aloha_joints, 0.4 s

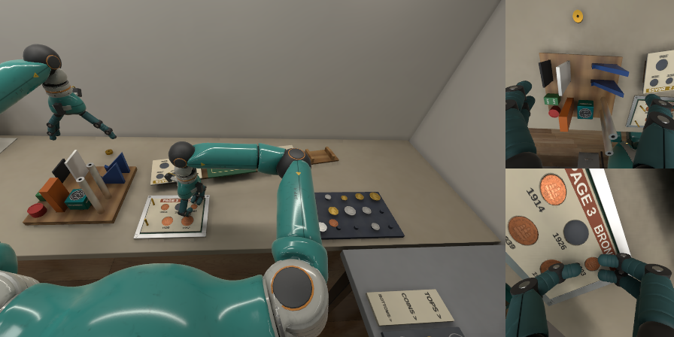R joints 116 41 -74 104 -89 91 -69, 453 5 13, 1 -1 -100, 93 -38 1, 21, tips 0 -20 129, 12 19 131, -12 18 130. L joints 133 72 -87 63 -74 103 -69, 608 351 189, 0 0 -100, 0 -100 0, 126, tips 0 88 137, 12 -87 138, -12 -87 138. Torso joints 353. Base. Camera -30 -130 651, 72 -8 -68, -6 -100 6
[2.327, 1.257, -1.518, 1.096, -1.297, 1.800, -1.210, 1.00, 0.000, 0.088, 0.137, 0.012, -0.087, 0.138, -0.012, -0.087, 0.138, 2.021, 0.711, -1.285, 1.809, -1.545, 1.583, -1.211, 0.17, 0.000, -0.020, 0.129, 0.012, 0.019, 0.131, -0.012, 0.018, 0.130, 0.353, 0.000, 0.000, 0.000]

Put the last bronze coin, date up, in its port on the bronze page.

[2.327, 1.256, -1.518, 1.097, -1.297, 1.800, -1.209, 1.00, 0.000, 0.088, 0.137, 0.012, -0.088, 0.138, -0.012, -0.087, 0.139, 2.047, 0.764, -1.255, 1.847, -1.499, 1.617, -1.055, 0.21, 0.000, -0.023, 0.129, 0.012, 0.022, 0.131, -0.012, 0.021, 0.130, 0.353, 0.000, 0.000, 0.000]
